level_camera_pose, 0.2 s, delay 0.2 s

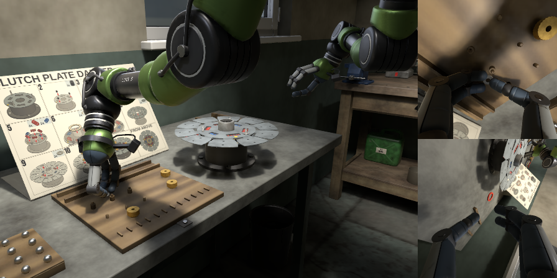R 293 190 1090, -84 52 -18, -39 -79 -46, 26, tips 0 -23 146, 12 21 147, -12 21 147. L -232 338 625, 0 100 0, -5 0 -100, 4, tips 0 12 129, 12 -9 130, -12 -10 131. Base. Camera 347, 0 32 95, 100 1 0
R573547523416552482461421454026t500500500i500500500m500500500 L442585406500600500495500400004t500500500i500500500m500500500 B500500500

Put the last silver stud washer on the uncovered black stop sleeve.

R573547522m500499499 L454573418500600500450500413000t500498499i500502499m500502499
